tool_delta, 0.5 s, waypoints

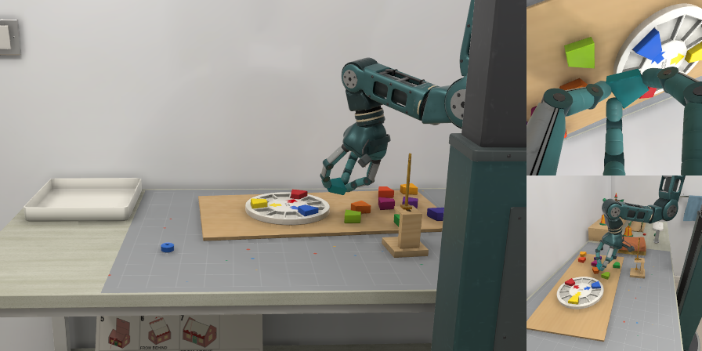R 183 401 1352, -30 89 33, -72 -44 53, 28, tips 0 -13 153, 36 21 153, -11 6 152. Base. Camera 497, 0 28 96, 100 -1 0

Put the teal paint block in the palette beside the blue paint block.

R554534521526487617485t500501500i493495499m501499499 B500500500
